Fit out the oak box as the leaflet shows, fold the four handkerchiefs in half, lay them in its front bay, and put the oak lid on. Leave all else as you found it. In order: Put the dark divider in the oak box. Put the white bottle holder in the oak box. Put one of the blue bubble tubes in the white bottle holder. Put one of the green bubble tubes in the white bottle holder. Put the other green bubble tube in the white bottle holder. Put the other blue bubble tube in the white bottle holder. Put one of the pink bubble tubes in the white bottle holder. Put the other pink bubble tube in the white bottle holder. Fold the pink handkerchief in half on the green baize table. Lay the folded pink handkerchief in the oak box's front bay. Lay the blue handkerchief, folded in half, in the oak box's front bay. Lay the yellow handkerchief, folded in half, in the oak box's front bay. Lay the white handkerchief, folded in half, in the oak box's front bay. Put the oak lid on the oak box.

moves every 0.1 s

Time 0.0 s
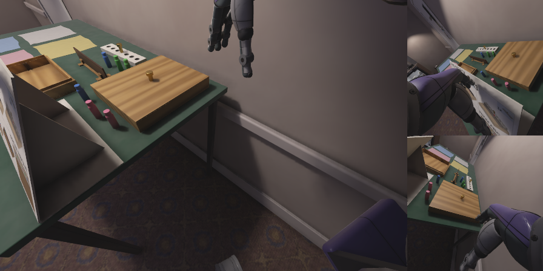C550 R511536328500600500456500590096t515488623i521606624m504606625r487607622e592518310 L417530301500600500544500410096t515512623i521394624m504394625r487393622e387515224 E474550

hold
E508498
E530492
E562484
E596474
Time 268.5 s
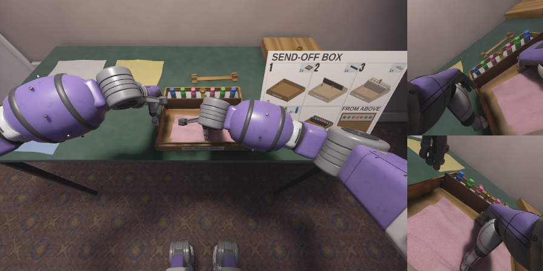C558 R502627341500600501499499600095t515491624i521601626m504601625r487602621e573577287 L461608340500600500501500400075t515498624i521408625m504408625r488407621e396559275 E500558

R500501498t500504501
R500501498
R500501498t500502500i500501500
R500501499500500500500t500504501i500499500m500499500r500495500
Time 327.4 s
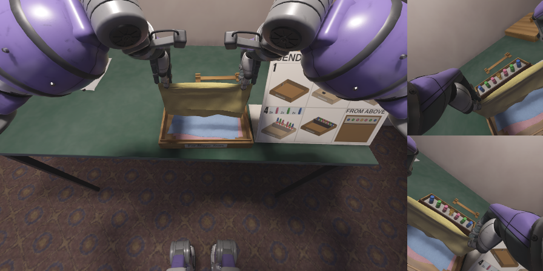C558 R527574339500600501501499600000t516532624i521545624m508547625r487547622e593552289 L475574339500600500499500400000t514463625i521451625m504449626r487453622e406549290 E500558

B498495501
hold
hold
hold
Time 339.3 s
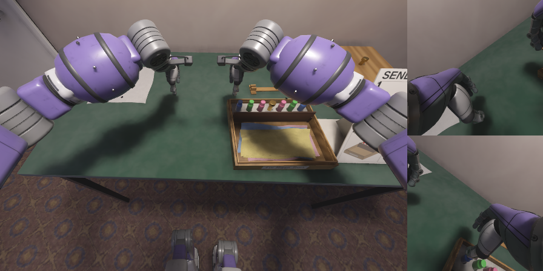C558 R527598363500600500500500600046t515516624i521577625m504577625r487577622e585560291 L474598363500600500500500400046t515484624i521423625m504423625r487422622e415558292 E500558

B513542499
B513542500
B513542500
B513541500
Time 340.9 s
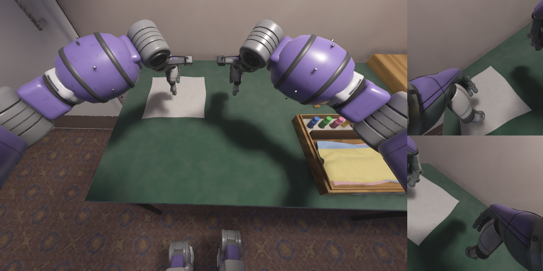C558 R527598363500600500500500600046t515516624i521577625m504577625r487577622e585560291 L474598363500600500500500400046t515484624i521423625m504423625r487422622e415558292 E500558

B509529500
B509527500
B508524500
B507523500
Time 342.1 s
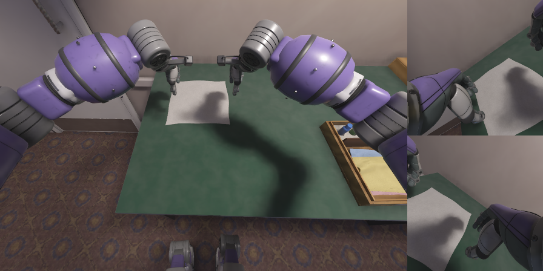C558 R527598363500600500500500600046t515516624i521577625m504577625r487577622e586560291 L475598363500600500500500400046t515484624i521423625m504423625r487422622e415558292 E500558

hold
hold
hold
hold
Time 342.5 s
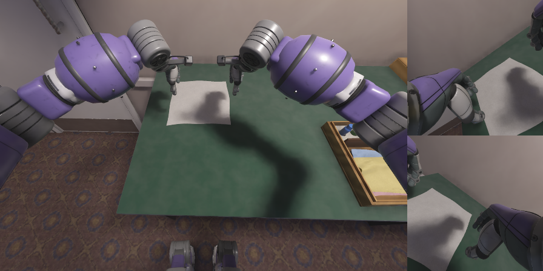C558 R527598363500600500500500600046t515516624i521577625m504577625r487577622e585560291 L474598363500600500500500400046t515484624i521423625m504423625r487422622e415558292 E500558

hold
R499501501 L499501501
R499505504 L499506504
R498511507 L498511507
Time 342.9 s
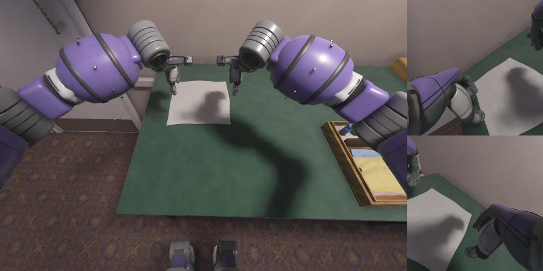C558 R526599364500600500500500600046t515516624i521577625m504577625r487577622e585560291 L474599364500600500500500400046t515484624i521423625m504423625r487422622e415558292 E500558

R495519512 L496518511
R493524516 L494524515
R492530520501499500500 L493530519500499500500
R492532521 L492533521
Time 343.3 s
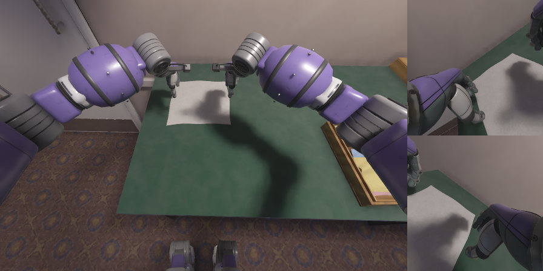C558 R524609370500600500500500600046t515516624i521577625m504577625r487577622e579563293 L472609370500600499500499400046t515484624i521423625m504423625r487422622e418561292 E500558

R493532519 L494531519
R495528516 L494528515
R496525511 L496525510
R497521506 L498521506
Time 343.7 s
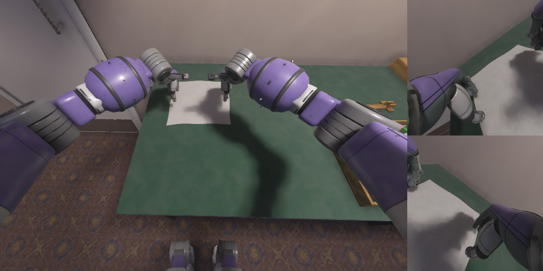C558 R522621377500600500499500600046t515516624i521577625m504577625r487577622e571567294 L470621376500600499501499400046t515484624i521423625m504423625r487422622e423565292 E500558

R499516503 L499516503
R500511502 L500511502e502501500
R500509501e499500500 L500508501
R500508500 L500507500
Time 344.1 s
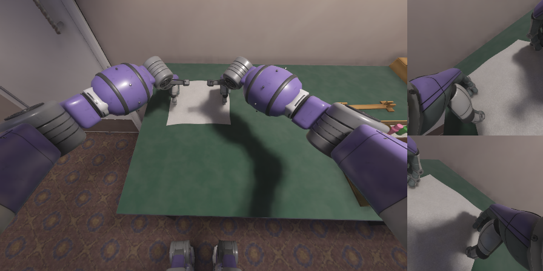C558 R521626378500600500499500600046t515516624i521577625m504577625r487577622e568568294 L469626377500600500501500400046t515484624i521423625m504423625r487422622e425566293 E500558

R500507500 L500508500
R500507500 L500507500
R500504500 L500504500
hold
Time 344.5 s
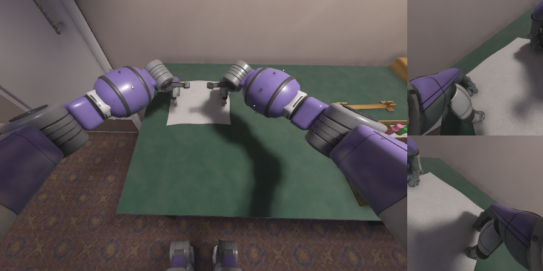C558 R521629378500600501500499600046t515516624i521577625m504577625r487577622e568569294 L469629377500600500501500400046t515484624i521423625m504423625r487422622e426567292 E500558

hold
R500502500t501501500
Rt501503500i500498500m500498500r500497500 Lt500497500i500503500m500502500r500503500
Rt500505500i500496500m500496500r500495500 Lt500494500i500505500m500505500r500505500
Lr500506500
Ri500496500m500496500r500495500 Lt500495500i500505500m500505500r500506500
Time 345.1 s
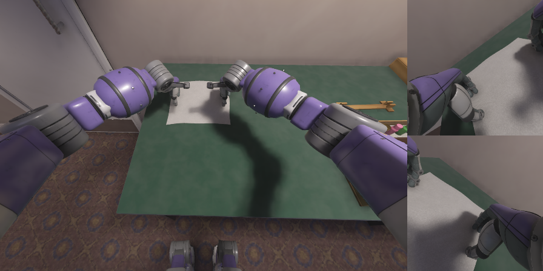C558 R521629378500600500500500600043t515516624i521575625m504575625r487574622e568569294 L469628377500600500501500400040t515480624i521424625m504426625r487426622e426567292 E500558

Rt501505500i500496500m500496500r500495500 Lt500496500i500505500m500505500r500506500
Ri500496500m500496500r500495500 Lt500496500i500506500r500506500
Rt501501500i500496500m500496500r500495500 Lt500496500i500506500m500505500r500506500
Ri500496500m500496500r500495500 Lt500496500i500507500m500505500r500506500
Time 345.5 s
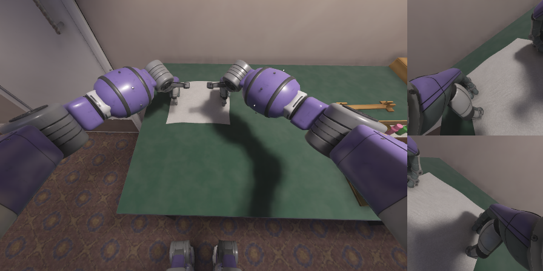C558 R521628378500600500500500600037t514517624i521569625m504569625r487567622e568569294 L470628378500600500501500400030t515475624i521428626m504432625r487434622e426567292 E500558

Ri500496500m500496500r500495500 Lt500496500i500507499r500506500
Ri500496500m500496500r500495500 Lt500496500i500508499m500505500r500506500
Ri500496500m500496500r500495500 Lt500496500i500507499m500505500r500506500
Ri500496500m500496500r500495500 Lt500496500m500505500r500506500
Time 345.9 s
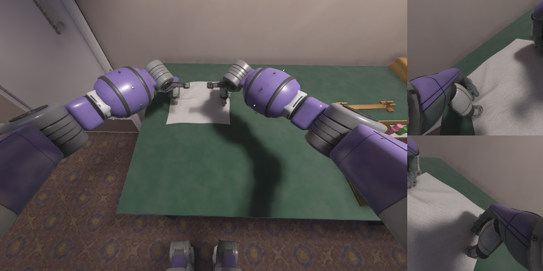C558 R521628378500600500500500600032t515517624i521564625m504564625r487561622e568569294 L470628377500600500501500400019t515471625i521435625m504438625r487442622e426567292 E500558

Ri500496500m500496500r500495500 L500502500500500500500t500495500i500505500m500505500r500506500
Ri500496500m500496500r500495500 Lt500494500i500504500m500505500r500506500
Ri500496500m500496500r500495500 Lt500493499i500504500m500505500r500506499
Ri500496500m500496500r500495500 Lt500492499i500505500m500505500r500506499
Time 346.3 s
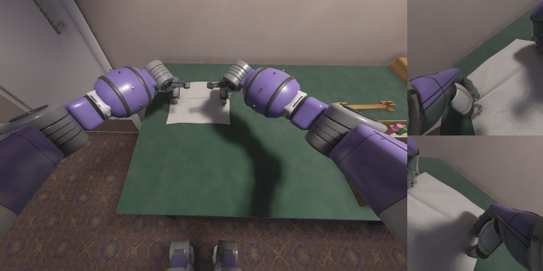C558 R521629378500600500500500600027t515517624i521559625m504559625r487555622e568569294 L470628377500600500501500400010t515468625i521440625m504444625r487449622e426567292 E500558

Ri500496500m500496500r500495500 Lt500493499i500505500m500505500
Ri500496500m500496500r500494500 L499502500t500494500i500505500m500505500
Ri500495500m500495500 Lt500495500i500506500m500505500
Ri500495500m500495500 Lt500494500i500507500m500505500
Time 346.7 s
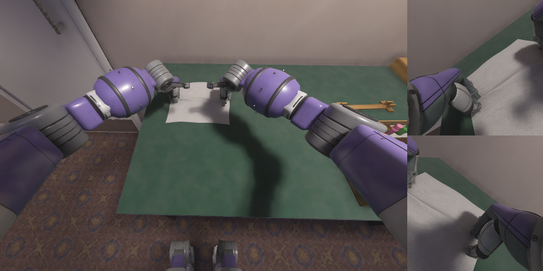C558 R521628378500600500499500600023t515517624i521555625m504554625r487548622e568569294 L470628377500600501501501400001t515462625i521444626m504450626r487453621e426567292 E500558

Ri500495500m500495500 Lt500492499i500508498
Ri500494499m500495500 Lt501490497m500504498
Rt500505500m500497500 Lt502478492i499513495m501507496
Rt501518498i500494498m500497499 Lt504468486i498518492m501510494
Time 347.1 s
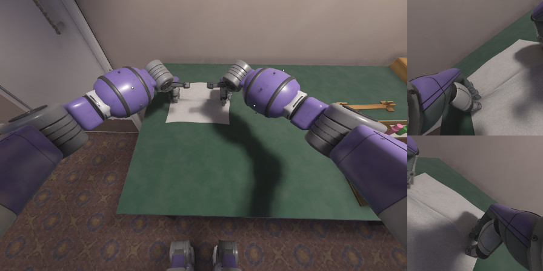C558 R521628378500600501499499600016t515517624i521548625m504549625r487547622e568569294 L470628377500600501501501400000t515462626i522447626m504450626r487453621e426567292 E500558

Rt502529494i499489496m501494497 Lt504466484i497519491m501511494
Rt503535489i498485493m501491495
Ri498486493m501491496
Rt503524491 Li496518492
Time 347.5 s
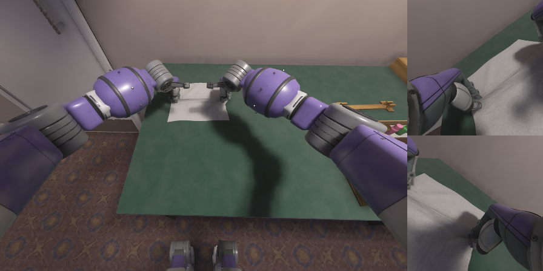C558 R521628378500600501499499600000t514539621i521544623m505544623r487547622e568569294 L469628377500600500501500400000t516462626i524448626m501450626r487453621e426567292 E500558

Rt503518493
hold
Rt504519493
hold
R500498500 L500500499
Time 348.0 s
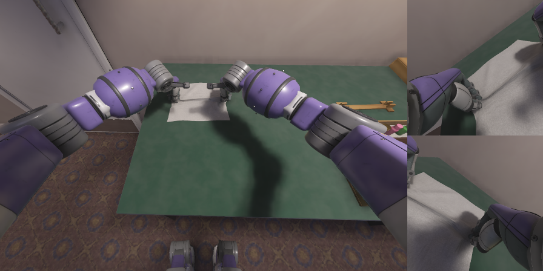C558 R521629378500600501500499600000t514540622i522545624m506544624r487547622e568569294 L469628377500600500501500400000t516461625i524449626m502451626r487453621e426567292 E500558

R500493500 L500496499
R500489501 L500490500
R500487500t504519492i497486493 L500487501
R500487500 L500487500
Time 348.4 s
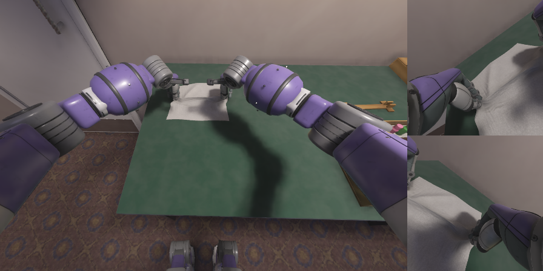C558 R521625378500600501500499600000t514540622i522545624m506545624r487547622e569568294 L469625377500600500501500400000t516459625i524448626m503454624r487453621e425566292 E500558

R500487500 L500487500
R500488500i498487493m499496497r500502500 L500488500t502469485
R500489500i498489494m499498497r500504500 L501489500
R500494500 L500493500
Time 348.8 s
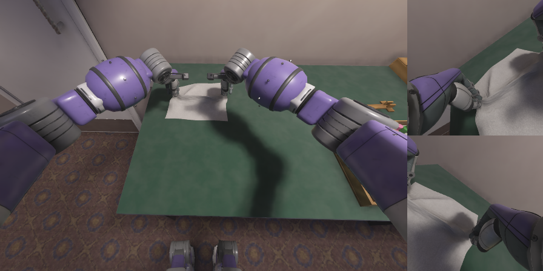C558 R521619378500600501500499600000t514542621i520547624m504546624r487550622e570566295 L470619377500600500501500400000t516459625i524448626m503454624r487453621e423564293 E500558

Rt504514495i499490495m500498498r500502500
Rt502504498i500495497m500500499
Rt501495501i501499500m500502501
Rt501492501i502501500m500503501
